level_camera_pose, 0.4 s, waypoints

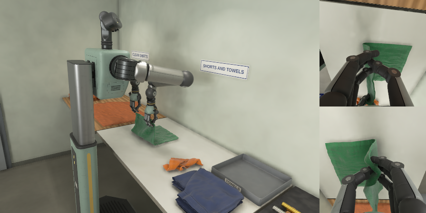R -34 568 1392, 5 100 2, -82 5 -56, 1, tips 0 -3 141, 23 3 143, 0 16 147, -23 1 143. L -167 533 1591, 4 100 3, 83 -5 56, 0, tips 0 -4 140, 23 6 142, 0 -14 150, -23 4 143. Base. Camera 722, 1 30 95, 100 -5 0
R492642598505600502418505444001t500500500i500500500m500500500r500500500 L458633648504600503583495556000t500500500i500500500m500500500r500500500 B500500500

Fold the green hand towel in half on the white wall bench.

R492642598505600502418505443000t500509495i500499499m500487496 L459634648504600503583495555000t500492495m500521491
